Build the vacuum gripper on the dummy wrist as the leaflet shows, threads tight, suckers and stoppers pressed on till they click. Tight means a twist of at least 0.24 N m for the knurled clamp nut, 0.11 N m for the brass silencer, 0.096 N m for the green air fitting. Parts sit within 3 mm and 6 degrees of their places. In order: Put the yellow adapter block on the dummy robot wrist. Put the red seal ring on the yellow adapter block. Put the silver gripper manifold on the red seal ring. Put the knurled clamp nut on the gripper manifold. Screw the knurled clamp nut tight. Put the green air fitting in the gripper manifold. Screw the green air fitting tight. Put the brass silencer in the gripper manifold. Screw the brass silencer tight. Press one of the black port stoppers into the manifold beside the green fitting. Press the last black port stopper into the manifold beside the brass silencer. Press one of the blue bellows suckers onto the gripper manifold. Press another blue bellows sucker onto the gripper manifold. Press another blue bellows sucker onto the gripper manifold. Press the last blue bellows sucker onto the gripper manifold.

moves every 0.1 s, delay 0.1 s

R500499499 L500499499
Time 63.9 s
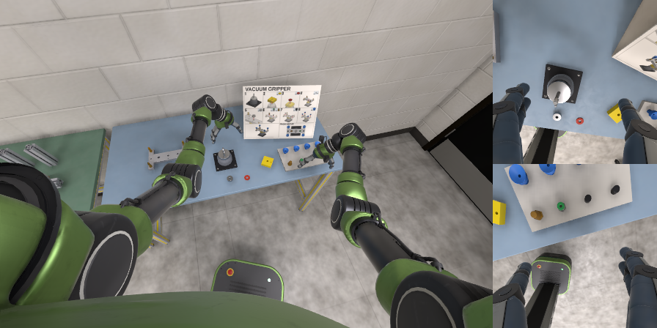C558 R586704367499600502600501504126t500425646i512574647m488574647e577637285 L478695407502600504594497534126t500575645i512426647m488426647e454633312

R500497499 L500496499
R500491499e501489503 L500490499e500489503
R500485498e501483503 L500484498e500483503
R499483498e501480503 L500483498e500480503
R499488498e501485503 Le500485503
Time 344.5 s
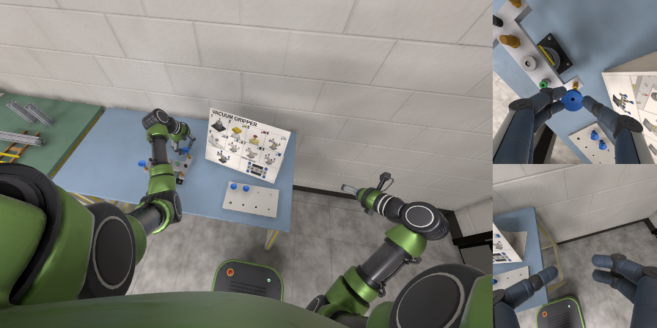C558 R602660315523580556593499462044t500469629i512530631m488530631e551656223 L429695387496600497578505562022t500519644i512480646m488478646e439645294

hold
Lt500476489
L501499499
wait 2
L501501499499500499500
L500504499497500499500
L500506500
L500507499498500499500
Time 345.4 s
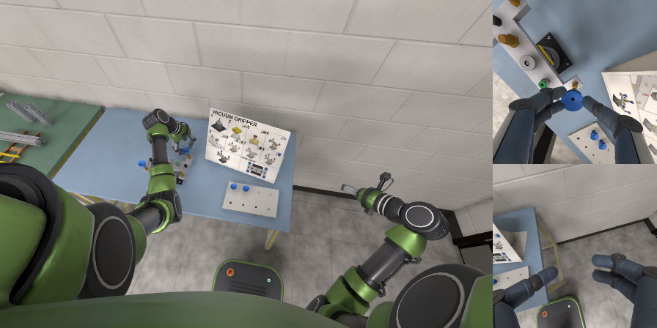C558 R602660315523580556593499462044t500469629i512530631m488530631e551656223 L430696387496600496578505562022t500519644i512480646m488478646e439645295

L500507499
L500507499
L500505499
hold
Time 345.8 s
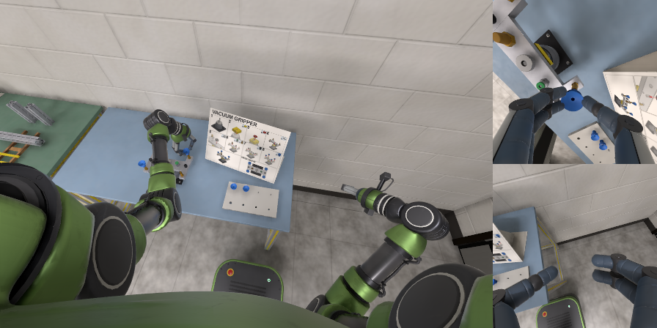C558 R602660315523580556593499462044t500469629i512530631m488530631e551656223 L430698387497600494578506562022t500519644i512480646m488478646e439644295

hold
hold
L500501499
L500502500
L500504500
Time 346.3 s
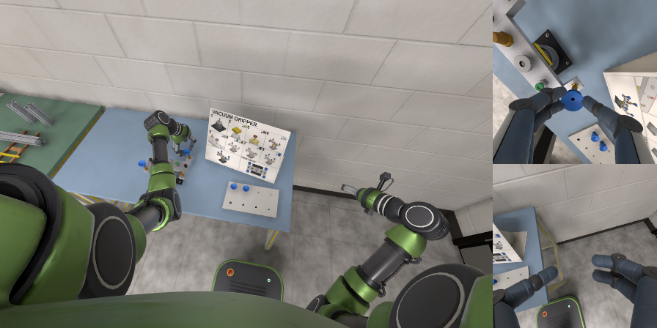C558 R602660315523580556593499462044t500469629i512530631m488530631e551656223 L430699387497600494578506562022t500519644i512480646m488478646e438644296

L500504501
L500506500
L500507500t500476490m500525489
L500508499
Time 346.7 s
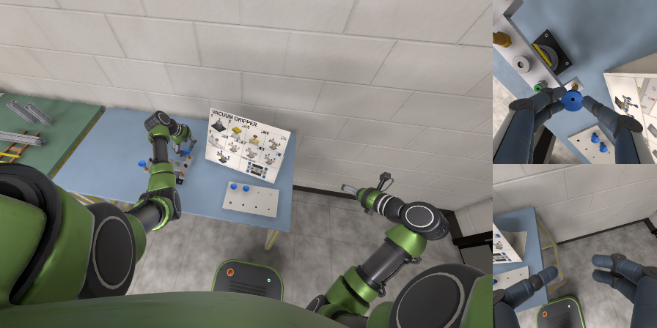C558 R602660315523580556593499462044t500469629i512530631m488530631e551656223 L429700388497600494578506562022t500519644i512480646m488478646e438644296

hold
hold
hold
L501501499
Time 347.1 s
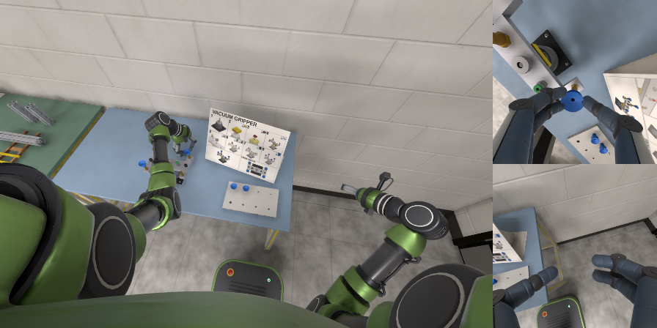C558 R602660315523579556593499462044t500469629i512530631m488530631e551656224 L429701389497600494578506562022t500519644i512480646m488479645e438644297

L501497498
L501496498
hold
hold
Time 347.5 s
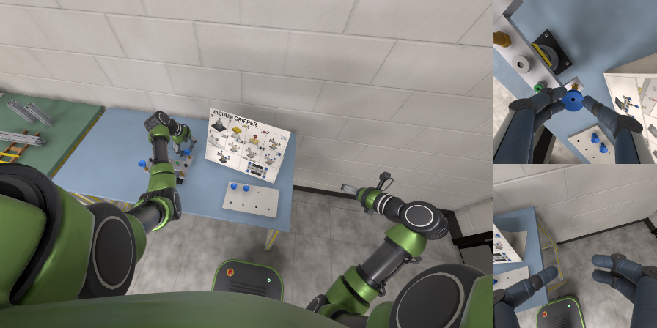C558 R602660315523580556593499462044t500469629i512530631m488530631e552656223 L430701388497600494578506562022t500519644i512480646m488479646e439644296

hold
Lt500481493i500518493m500519493
Lt500493498i500506498m500507498
Lt500501500i500499500m500499500
Lt500502500i500498500m500498500
Lt500503500i500497500m500497500
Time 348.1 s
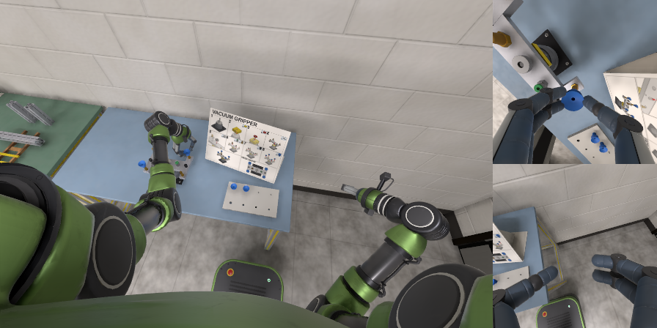C558 R602660315523580556593499462044t500469629i512530631m488530631e551656223 L430700387498600494578506562026t500521645i512478646m488477646e439644295

Lt500504500i500497500m500497500
Lt500508500i500494500m500494500
Li500493500m500494500
Li500495500m500498500
